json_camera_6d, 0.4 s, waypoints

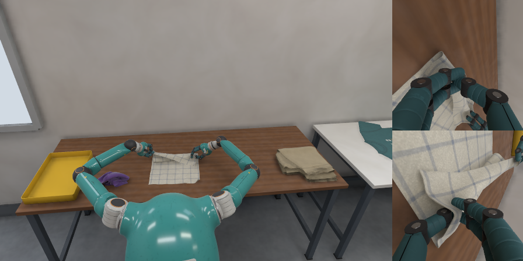R -21 170 1712, -77 43 47, -60 -74 -30, 0, tips 0 -5 145, 12 -1 146, -12 2 147. L -296 140 1678, 36 23 91, 32 -94 11, 0, tips 0 1 143, 12 2 144, -12 0 146. Base. Camera 1877, 0 -85 -52
{"right": {"position": [-0.021, 0.170, 1.712], "rotation": [-0.216, 0.514, -0.830, -0.601, -0.740, -0.302], "gripper": 0.000, "thumb": [0.000, -0.005, 0.145], "index": [0.012, -0.001, 0.146], "middle": [-0.012, 0.002, 0.147]}, "left": {"position": [-0.296, 0.140, 1.678], "rotation": [-0.877, -0.252, 0.409, 0.321, -0.941, 0.108], "gripper": 0.000, "thumb": [0.000, 0.001, 0.143], "index": [0.012, 0.002, 0.144], "middle": [-0.012, 0.000, 0.146]}, "base": [0.000, 0.000, 0.000]}

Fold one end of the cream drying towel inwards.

{"right": {"position": [-0.022, 0.162, 1.713], "rotation": [-0.215, 0.515, -0.830, -0.602, -0.739, -0.303], "gripper": 0.000, "thumb": [0.000, 0.019, 0.129], "index": [0.012, -0.019, 0.134], "middle": [-0.012, -0.020, 0.135]}, "left": {"position": [-0.300, 0.114, 1.707], "rotation": [-0.877, -0.253, 0.408, 0.321, -0.941, 0.107], "gripper": 0.000, "thumb": [0.000, -0.019, 0.130], "index": [0.012, 0.015, 0.135], "middle": [-0.012, 0.017, 0.136]}, "base": [0.000, 0.000, 0.000]}
